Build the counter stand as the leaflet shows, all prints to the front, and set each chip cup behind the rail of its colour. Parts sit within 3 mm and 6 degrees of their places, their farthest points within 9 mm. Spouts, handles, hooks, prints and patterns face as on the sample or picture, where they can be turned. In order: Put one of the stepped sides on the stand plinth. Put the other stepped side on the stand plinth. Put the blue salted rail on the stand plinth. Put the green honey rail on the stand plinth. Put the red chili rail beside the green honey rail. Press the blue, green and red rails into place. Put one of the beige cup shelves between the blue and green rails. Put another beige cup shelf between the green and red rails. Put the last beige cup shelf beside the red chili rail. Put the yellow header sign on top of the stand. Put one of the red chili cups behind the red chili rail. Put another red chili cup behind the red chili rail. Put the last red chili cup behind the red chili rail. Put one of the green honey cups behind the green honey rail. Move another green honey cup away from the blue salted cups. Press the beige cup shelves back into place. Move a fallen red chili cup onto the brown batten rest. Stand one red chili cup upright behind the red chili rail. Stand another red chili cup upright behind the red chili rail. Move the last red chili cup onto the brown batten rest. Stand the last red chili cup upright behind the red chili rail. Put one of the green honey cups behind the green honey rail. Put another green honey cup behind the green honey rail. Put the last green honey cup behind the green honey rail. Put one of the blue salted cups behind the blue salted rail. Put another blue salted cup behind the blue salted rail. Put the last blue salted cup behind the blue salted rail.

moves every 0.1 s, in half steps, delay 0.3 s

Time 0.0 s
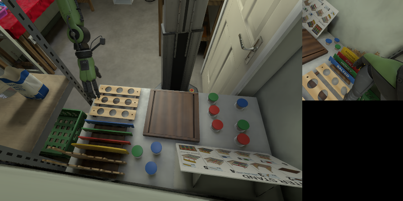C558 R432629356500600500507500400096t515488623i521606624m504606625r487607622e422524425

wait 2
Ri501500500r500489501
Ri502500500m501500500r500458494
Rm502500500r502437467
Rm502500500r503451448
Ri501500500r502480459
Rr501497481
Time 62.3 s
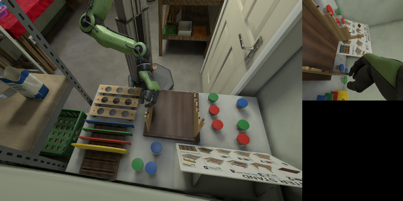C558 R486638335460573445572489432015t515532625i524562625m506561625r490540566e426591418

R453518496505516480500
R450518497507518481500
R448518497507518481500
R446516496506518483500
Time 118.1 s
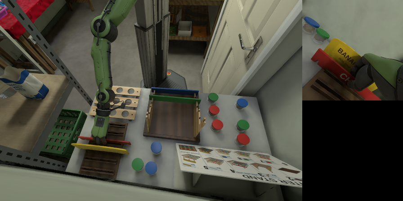C558 R434670304480595476487473405006t515535625i524556626m506556625r490540565e447588399

Rt502517493i498494497m499494495r500500497
Rt502517493i498493497m499492496
Rt502517494i498492497m499491496r500500497
Rr500500497
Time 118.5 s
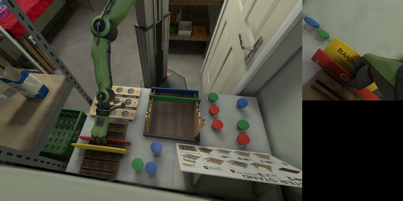C558 R434670304480595476487473405002t515537624i524554625m506555626r490540565e447588399

Rr500500497
Rr500500497
Rr500498498
hold
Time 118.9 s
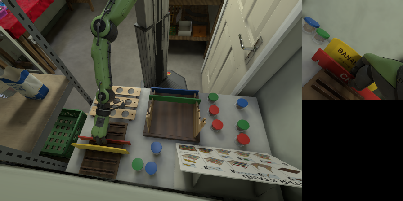C558 R434670304480595476487473405001t515538624i523554625m506554625r490540561e447588399

hold
hold
hold
hold
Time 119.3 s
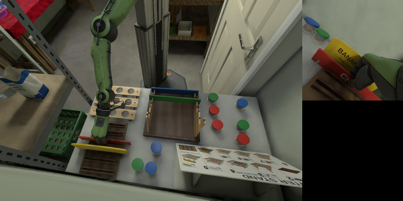C558 R434670304480595476487473405001t515538624i523554625m505554625r490538558e447588399

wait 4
R500490500
R500482500
R500478500
R500476500
R500478500
R502478501499502502500
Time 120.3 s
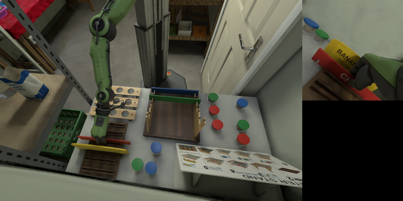C558 R434668304480595475488473405001t515538624i523554625m505554626r490538558e445585399

R506474502500504506500
R512468501499508512500
R520462503496510514500
R528458505495512513500
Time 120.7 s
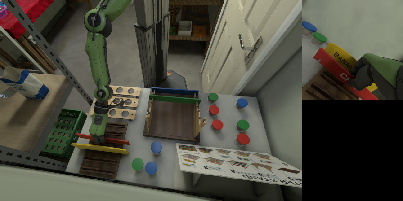C558 R434663304479595475487472405001t515538624i523554625m505554625r490538558e443579398

R534456503493512513500
R541458502491514512500
R548458500487516509500
R554456500488516505500
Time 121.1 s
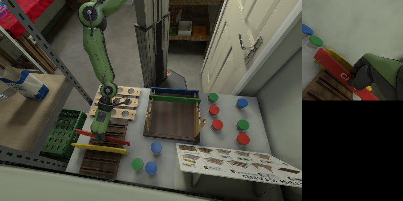C558 R438655305468591474483468407001t515538624i523554625m505554625r490538558e441571395

R560452499489516503500
R566448501489516501500
R570444502490516499500
R570438502492516500500
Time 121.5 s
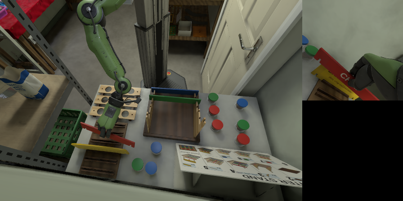C558 R448646304460587471475459412001t515538624i523554625m505554625r490538558e443571393

R572434502496514501500
R570430502498512499500
R564430502498508499500
R557432504498506499500
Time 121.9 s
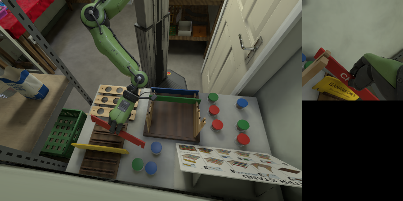C558 R462634304457585470465453419001t515538624i523554625m505554625r490538558e447575391

R542448505500502500500
R528464503
R512482501
hold
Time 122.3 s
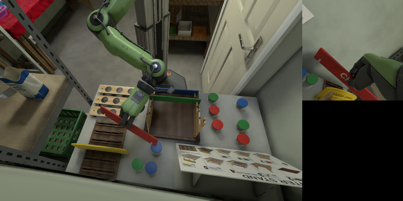C558 R475620305456585471460453421001t515538624i523554625m505554625r490538558e452578388

hold
hold
hold
R511498507502502499500
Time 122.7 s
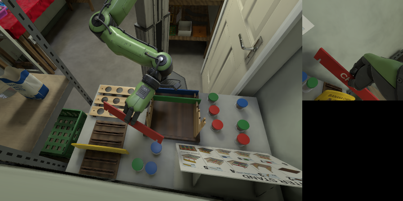C558 R478616305455585471461453421001t515538624i523554625m505554625r490538558e452578387

R524496512505504495500
R544494522508504492500
R558490532513502491500
R568490540514496493500
R571494545514488495500
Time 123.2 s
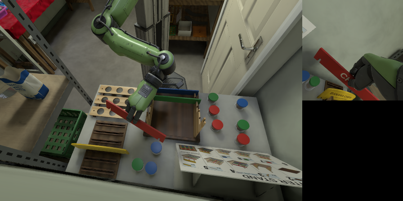C558 R482616308458587475458457420001t515538624i523554625m505554625r490538558e455582387

R570504549513480497500
R567516551513474497500
R564528548512472495500
R561538545512472493500
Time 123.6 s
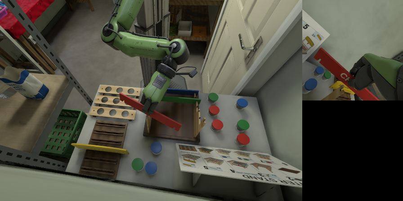C558 R497615317463591481463467413001t515538624i523554625m505554625r490538558e461590388

R560546538511474490500
R560552532511476488500
R556556525510480486500
R547556518509484488500
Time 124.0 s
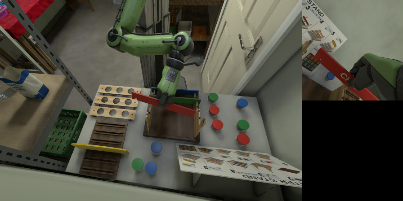C558 R509622326471594482479475405001t515538624i523554625m505554625r490538558e464597393

R532546511506488491500
R519534505503494495500
R508518502501498496500
hold
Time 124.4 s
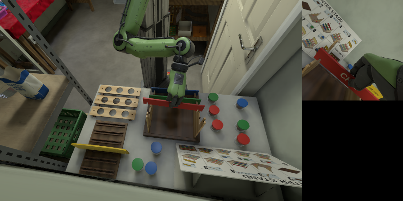C558 R519633330480597485490483402001t515538624i523554625m505554625r490538558e467605398

hold
R500498500500500500500
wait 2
R502504501
R502510501502500499500
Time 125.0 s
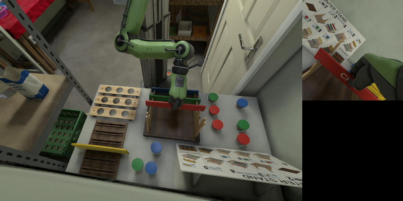C558 R520636331482597486490484402001t515538624i523554625m505554625r490538558e468606399

R502516501
R500516500
R500516500502498499500
R500516500
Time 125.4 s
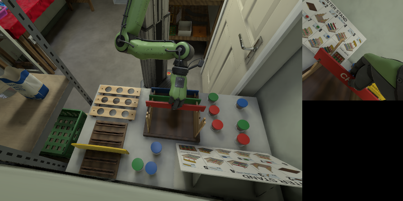C558 R520637331482598487490485402001t515538624i523554625m505554625r490538558e468606400

R500516500
R498516501
hold
hold
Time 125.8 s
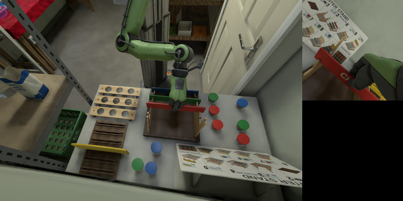C558 R521640331483598487491485401001t515538624i523554625m505553625r490538558e468607400

R498506499
hold
R498506499
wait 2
Rt501515495i499493497m500494497r500502507
